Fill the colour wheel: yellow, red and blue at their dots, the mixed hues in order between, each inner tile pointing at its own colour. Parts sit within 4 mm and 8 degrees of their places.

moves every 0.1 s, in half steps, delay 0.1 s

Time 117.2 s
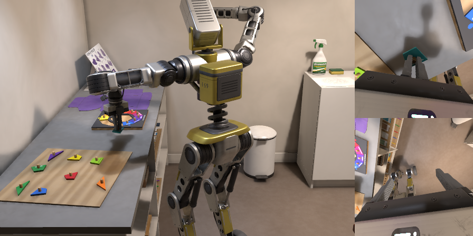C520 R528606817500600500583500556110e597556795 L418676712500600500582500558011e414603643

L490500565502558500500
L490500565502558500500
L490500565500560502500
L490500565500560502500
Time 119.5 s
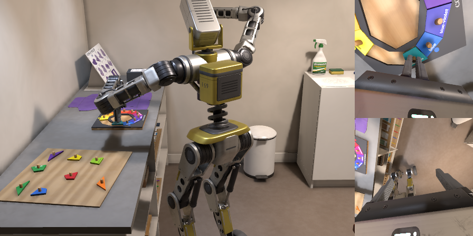C520 R528606817500600500583500556110e597556795 L411683755500600500572500430011e412634683

L498504502500510500500
L500508502
L500512500
L500512500
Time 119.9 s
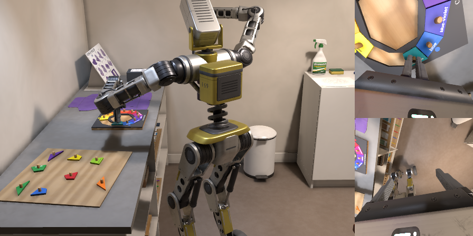C520 R528606817500600500583500556110e597556795 L411684755500600500569500427011e412634683

L500508500
hold
hold
L500500500
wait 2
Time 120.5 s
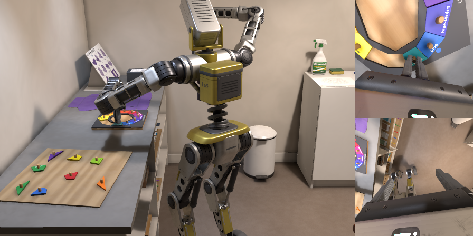C520 R528606817500600500583500556110e597556795 L411685755500600500569500427011e412634683

hold
L500500500500500500517
hold
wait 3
L500488500
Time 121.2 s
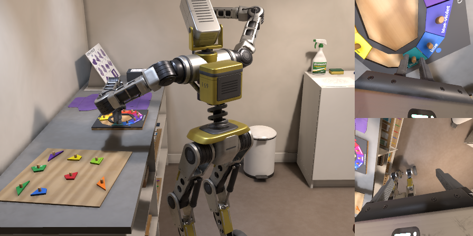C520 R528606817500600500583500556110e597556795 L411685755500600500569500427028e412634683

L500474498
L497466494
L493468487500498500500
L483478468498496500500
